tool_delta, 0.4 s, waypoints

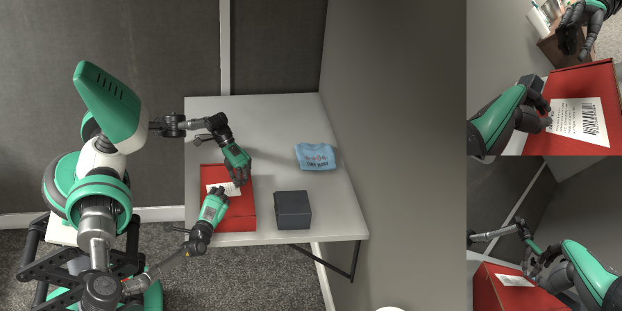R -52 1249 1400, 25 43 87, 30 -89 35, 22, tips 16 28 124, 24 65 125, 6 65 125, -10 41 66, -22 39 60. L 13 1293 1531, 7 100 -7, -66 10 74, 7, tips 14 -35 125, 23 -57 126, 6 -57 125, -9 -40 66, -21 -39 60. Base. Camera 1381, 0 61 79, 100 0 0

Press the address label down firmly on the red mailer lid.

R500500500500500500501t500499500i500500500m500500500r500500499l500500500 L505499497497502514518t501509500i500490500m500491500r500500500l500500500 B500500500
